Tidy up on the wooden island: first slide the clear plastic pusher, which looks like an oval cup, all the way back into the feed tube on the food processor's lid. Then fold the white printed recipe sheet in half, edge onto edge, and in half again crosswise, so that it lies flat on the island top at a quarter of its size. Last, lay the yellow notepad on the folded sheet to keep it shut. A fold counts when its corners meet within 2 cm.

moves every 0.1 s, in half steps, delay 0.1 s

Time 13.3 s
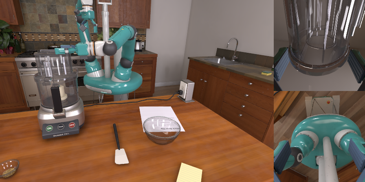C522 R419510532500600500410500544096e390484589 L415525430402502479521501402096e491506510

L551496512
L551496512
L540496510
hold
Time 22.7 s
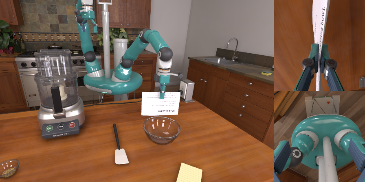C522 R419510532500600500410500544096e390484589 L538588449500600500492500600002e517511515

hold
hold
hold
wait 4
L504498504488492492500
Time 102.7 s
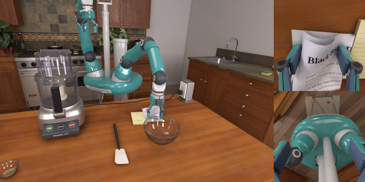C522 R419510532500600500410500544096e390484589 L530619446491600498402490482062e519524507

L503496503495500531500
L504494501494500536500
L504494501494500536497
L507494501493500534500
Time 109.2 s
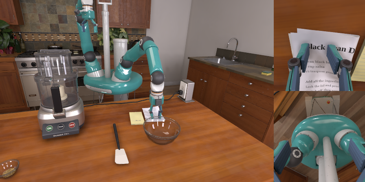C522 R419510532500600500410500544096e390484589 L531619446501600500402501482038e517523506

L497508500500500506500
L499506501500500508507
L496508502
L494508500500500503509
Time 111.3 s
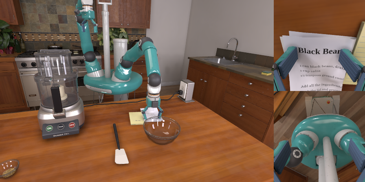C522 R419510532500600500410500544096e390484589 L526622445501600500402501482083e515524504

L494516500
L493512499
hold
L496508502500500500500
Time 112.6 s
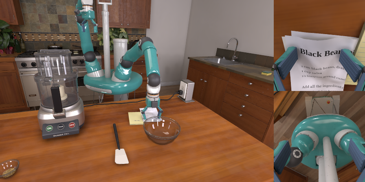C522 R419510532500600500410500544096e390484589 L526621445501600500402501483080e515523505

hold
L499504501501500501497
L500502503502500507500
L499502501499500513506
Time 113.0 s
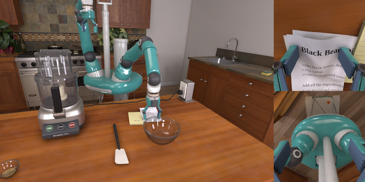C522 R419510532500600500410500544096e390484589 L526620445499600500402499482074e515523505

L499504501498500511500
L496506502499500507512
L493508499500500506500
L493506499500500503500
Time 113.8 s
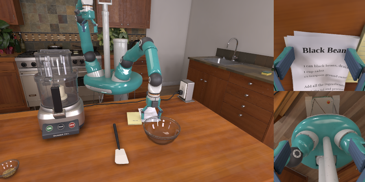C522 R419510532500600500410500544096e390484589 L525621445497600499402496482088e516524505

L499512501501500493500
L499514501503500494500
L499512501501500496500
L500512500501500499500
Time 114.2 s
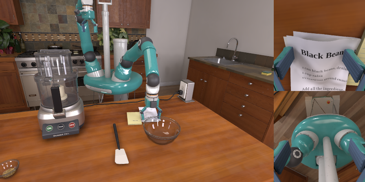C522 R419510532500600500410500544096e390484589 L524622445501600499402501482088e514523504

L501512501
hold
L501512501500500500497
hold
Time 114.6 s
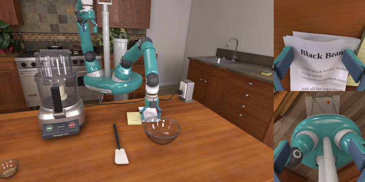C522 R419510532500600500410500544096e390484589 L524622445502600499402502482088e514523504

hold
hold
hold
L501506501503500503493
L501498501502500504500
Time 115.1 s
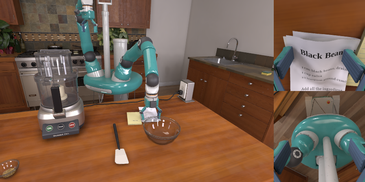C522 R419510532500600500410500544096e390484589 L524621445501600500402501482084e514523504

L501494501
L501486501501500501504
L507464501
L515444498500500500509
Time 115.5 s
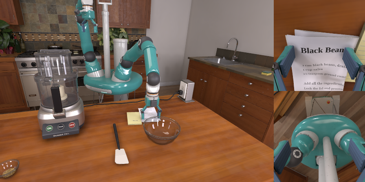C522 R419510532500600500410500544096e390484589 L525618445500600501402500482087e514522505

L518438498
L517442497
L510464498
hold
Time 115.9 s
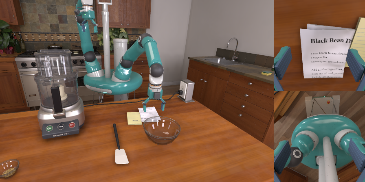C522 R419510532500600500410500544096e390484589 L528607444500600500402500482092e515518508

hold
hold
hold
L504520501497500503492
L510542501497498506487
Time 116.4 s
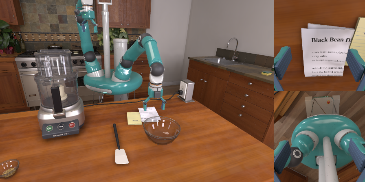C522 R419510532500600500410500544096e390484589 L528607444500600500402500482092e515518508

L511548502499498507500
L507540501499500507500
L504530501497500506500
L501522501
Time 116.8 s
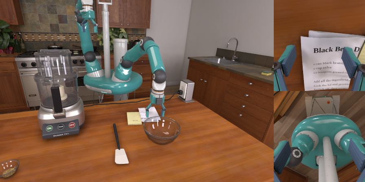C522 R419510532500600500410500544096e390484589 L530618444494600499402494482079e518524506

L501516501500500497500
L500510500501500493500
L497504500501500493500
L499502501501500496500
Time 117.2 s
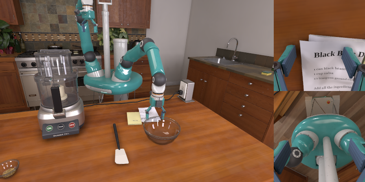C522 R419510532500600500410500544096e390484589 L530621444497600499402497481079e518525505

hold
hold
hold
L501500501500500500495
L504500501500500500490
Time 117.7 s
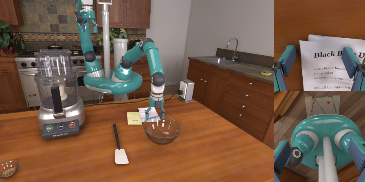C522 R419510532500600500410500544096e390484589 L530621445499600499402498482078e517525505

L506498503
L506500503500500500491
L507502501
L507502501501500499500
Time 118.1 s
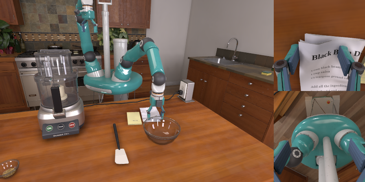C522 R419510532500600500410500544096e390484589 L531620445498600499402498481064e517524505

L506502503501500496500
L504500501501500493496
L503500503502500489500
L503500503502500489496
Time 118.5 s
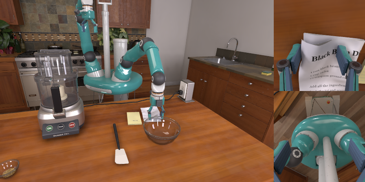C522 R419510532500600500410500544096e390484589 L532619445503600500402503481061e517524505

L504502501
L509504503501500496495
L509502503501500496500
L509504503501500496496
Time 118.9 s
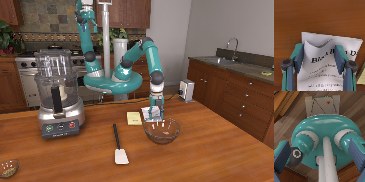C522 R419510532500600500410500544096e390484589 L532619445506600500402506481053e516523505

L506504503
L507504504
hold
hold
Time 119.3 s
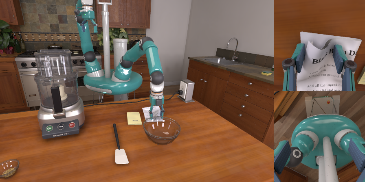C522 R419510532500600500410500544096e390484589 L533619445506600500402506481050e516523505

L504506501499500507500
L504508501498500517500
L506506503499500518500
L506502503499500516509
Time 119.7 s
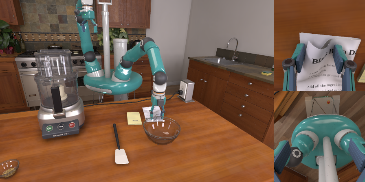C522 R419510532500600500410500544096e390484589 L534619445497600499402497481049e519525506

L499502501496502516500
L493502502498500517519
L492502500498500517500
L491500497496500513514
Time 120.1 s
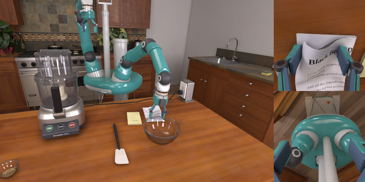C522 R419510532500600500410500544096e390484589 L533619445486599497403485482068e521526506

L489502498497500509500
L489504498500500506512
L487504499
L490506499
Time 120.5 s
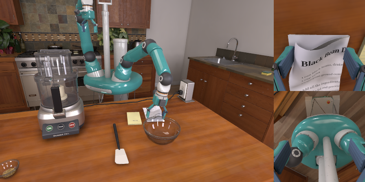C522 R419510532500600500410500544096e390484589 L530619445482598496403481482087e521527506

L493504499
hold
hold
L499502501499500501500
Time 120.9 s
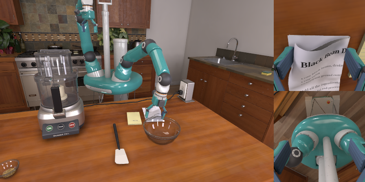C522 R419510532500600500410500544096e390484589 L530620444482598497403482482087e521527506

L499502501
hold
L499502501500500500500
L499504501501500496500
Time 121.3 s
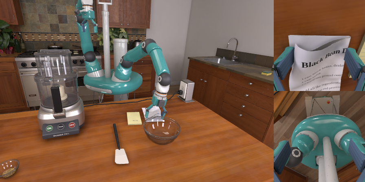C522 R419510532500600500410500544096e390484589 L530620444483598496403482482086e521526506

L497506500503500491500
L497506500503500491500
L497504500501500493503
L497506500501500496500
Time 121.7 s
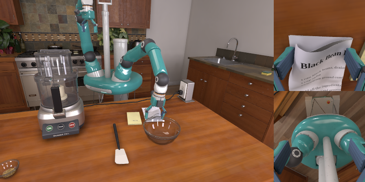C522 R419510532500600500410500544096e390484589 L529621444489599497402488482086e519526505

L497506500501500496506
L497506500501500496500
L494504500501500496500
L494506500501500496500
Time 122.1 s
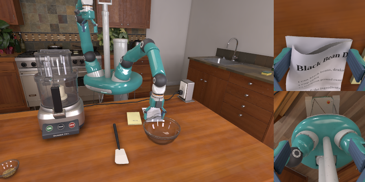C522 R419510532500600500410500544096e390484589 L529622444493600498402493482093e518526505

L496506499501500496500
L497506500500500497500
L497506500500500497500
L497508500501500496500
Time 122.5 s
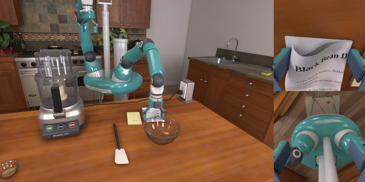C522 R419510532500600500410500544096e390484589 L528622444498600499402497482094e517525504

L497508500501500496500
L499508501
hold
hold
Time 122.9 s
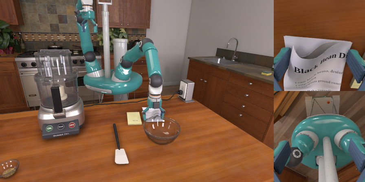C522 R419510532500600500410500544096e390484589 L528623444500600499402500481094e516525504

L503502503501500501496
L504498501501500501504
L506492503
L510486504500500503490
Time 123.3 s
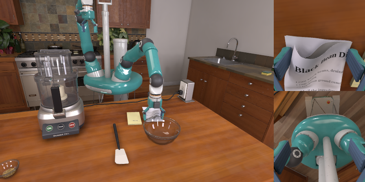C522 R419510532500600500410500544096e390484589 L528622444499600499402499482089e516525504

L516474504497500506500
L521462503497500506490
L523462505500500506500
L523468505500500506483
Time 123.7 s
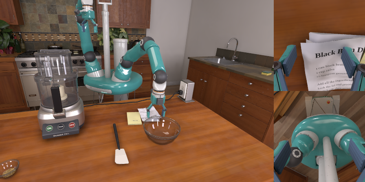C522 R419510532500600500410500544096e390484589 L532616445496600498402496482075e518523506

L523476505
L523486505500500500476
L521494503
L520496505501500499477
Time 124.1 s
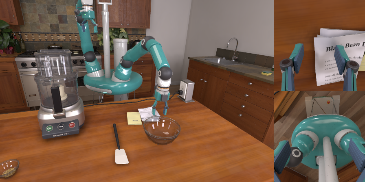C522 R419510532500600500410500544096e390484589 L537612446494600498402494482046e520522508

L520498505
L519498504500500497500
L511498502
hold
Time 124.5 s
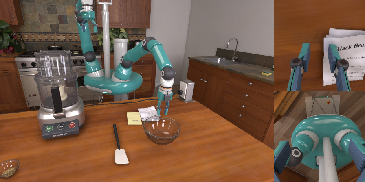C522 R419510532500600500410500544096e390484589 L541612447495600499402495482032e521523508

hold
hold
L487500499499500501496
L476504499500500500495
L477510501501502496500
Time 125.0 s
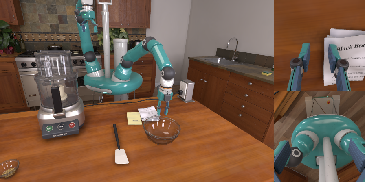C522 R419510532500600500410500544096e390484589 L539613446495600498402495481032e520522508

L486516501501502493500
L492520500503500491500
L497522500502498489500
L497516500502500489500
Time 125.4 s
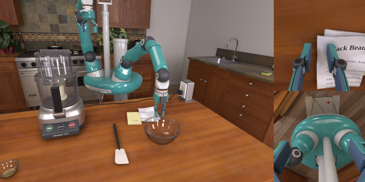C522 R419510532500600500410500544096e390484589 L536617446501600500402501482027e519523507

L500510500502500489500
L516504501501496490500
L533504503501490496500
L541504503500488500500
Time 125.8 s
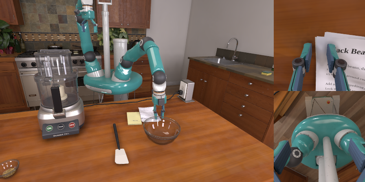C522 R419510532500600500410500544096e390484589 L537618446508600501402508481027e518524506

L543504504500488500500
L540504504501486499500
L535504503501484499500
L528504499500480500500
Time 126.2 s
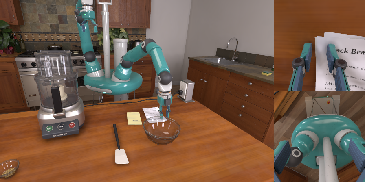C522 R419510532500600500410500544096e390484589 L546618447508600502405508470027e521527506

L524504498500474500500
L518504495501470499500
L511504491501466499500
L508504491500464500500
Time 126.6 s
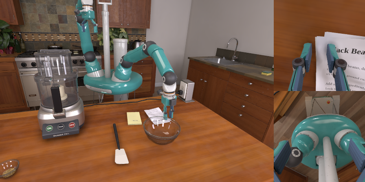C522 R419510532500600500410500544096e390484589 L550618446507600504413508452026e522531504

L507504490500464500500
L505504491500464500500
L505504491500464500500
L507504490500464500500
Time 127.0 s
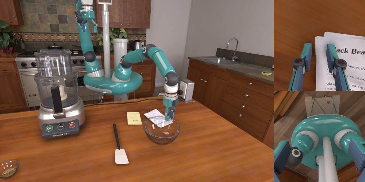C522 R419510532500600500410500544096e390484589 L551618444506600505429508430026e522535502

L505504488501466499500
L500504489501470499500
L495504487500476500500
L492504485500480500500
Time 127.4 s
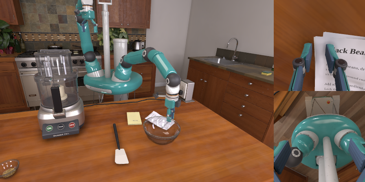C522 R419510532500600500410500544096e390484589 L552618441505600507447509416026e522540500

L488502483500484500500
L485502484500486500500
L487500485500486500500
L493500490
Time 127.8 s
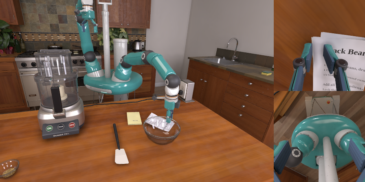C522 R419510532500600500410500544096e390484589 L549619438504600508458509410025e520544498

hold
hold
L499498501496500504500
L500494503492500506500
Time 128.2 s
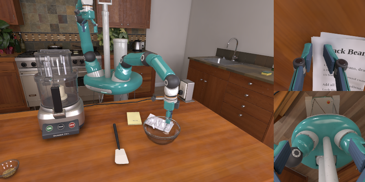C522 R419510532500600500410500544096e390484589 L549619437504600508460509409025e520545497

L505492507486500506500
L505494510482500508500
L503498508476500511500
L503502506475500512500
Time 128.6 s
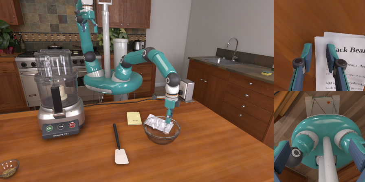C522 R419510532500600500410500544096e390484589 L549618438498600496459495409027e524534504

L503500503483500506500
L500500500
L497502494499500501500
L497502492
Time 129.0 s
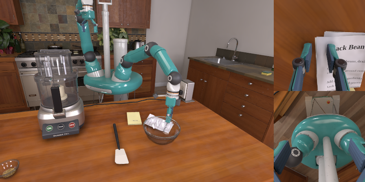C522 R419510532500600500410500544096e390484589 L549618439494599486460485410027e525531506

L495502490
L494502489
L494502489
L495502490
